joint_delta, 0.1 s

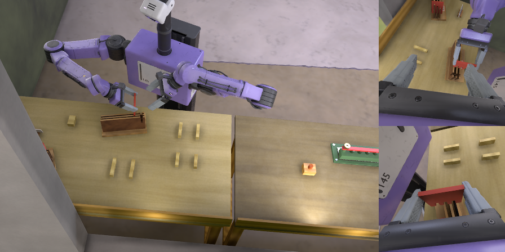R joints 86 64 104 137 112 78 -70, 265 -52 213, -40 64 -65, 88 46 -8, 76. L joints 153 67 79 141 107 68 3, 313 66 365, 40 -60 -69, -85 -53 -2, 94. Torso joints 707. Base. Camera 1199 557 1666, -53 -18 -83, -40 91 6

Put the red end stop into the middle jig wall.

R461473491505504446453490 L501500501499501501499501 B500500500
